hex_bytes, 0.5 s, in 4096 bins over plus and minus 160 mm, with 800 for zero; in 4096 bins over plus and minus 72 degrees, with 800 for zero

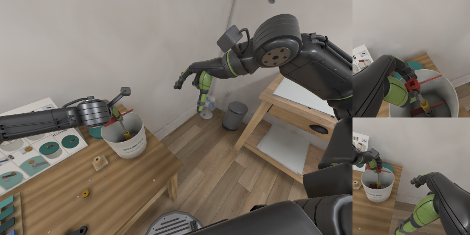R 37 226 312, -38 92 -10, -51 -12 85, 96, tips 15 -12 123, 24 105 124, 6 106 125, -10 40 66, -22 39 59. L -255 383 384, 11 93 35, 70 17 -69, 21, tips 15 -27 124, 23 -63 125, 6 -63 125, -10 -43 56, -22 -42 51. Base. Camera 622, 0 71 70, 100 0 0

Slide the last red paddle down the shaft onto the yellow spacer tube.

8008008008008008000008008008008008008008008008008008008008008008007CC81988D800800800EF4800800800800800800800800800800800800800800800800800800
